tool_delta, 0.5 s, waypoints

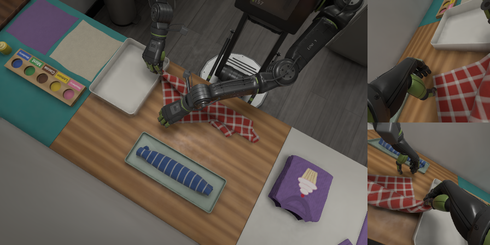R -71 901 497, 14 98 -17, -51 -7 -86, 0, tips 15 51 123, 22 56 127, 4 52 127, -12 47 122, -28 49 110. L -24 955 317, 0 100 4, 95 -1 30, 43, tips 15 -18 124, 21 -76 125, 4 -76 125, -12 -76 122, -28 -79 109. Base. Camera 1820, 3 96 29, 100 -3 0

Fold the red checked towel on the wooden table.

R500500500500500500500t507540474i496472486m502483490r500501500l500500500 L501497504501500500499t500500500m500500500r500500500l500500500 B500500500
